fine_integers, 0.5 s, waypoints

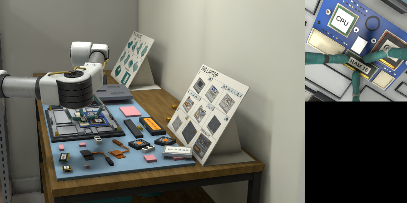R 512 -22 12, 1 13 -99, -1 -99 -13, 31, tips 0 -22 167, 19 11 167, -19 11 167. Base. Camera 255 -1649 553, 31 91 -27, 95 -32 1
51225,-2194,1175,-30108,106,-175,3068,0,-2184,16673,1894,1084,16706,-1877,1060,16716,0,0,0

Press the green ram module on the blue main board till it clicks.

51191,-2246,1899,-30448,105,-110,2698,0,-1972,16703,1733,1020,16701,-1636,983,16703,-10,-8,-1
